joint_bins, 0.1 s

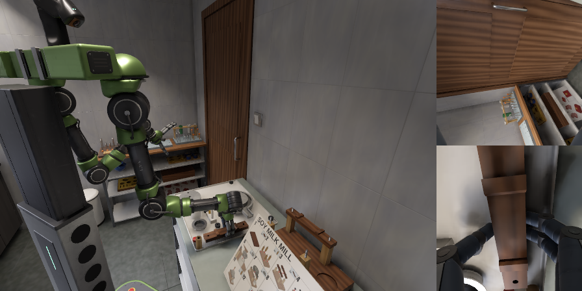R joints 48 -2 88 40 -93 81, 370 -441 23, 0 1 -100, -64 -77 0, 34, tips 0 -25 145, 12 26 147, -12 26 146. L joints -18 6 127 -2 -101 -2, 599 58 371, 90 -28 -33, -30 14 -94, 126, tips 0 103 127, 12 -102 129, -12 -102 129. Torso joints 738. Base. Camera -381 -786 805, 83 43 -36, 46 -89 -1

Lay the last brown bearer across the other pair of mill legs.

128 128 128 128 128 128 37 128 130 127 128 125 127 128 125 127 128 128 128 128 128 128 255 128 128 128 128 128 128 128 128 128 128 128 128 128
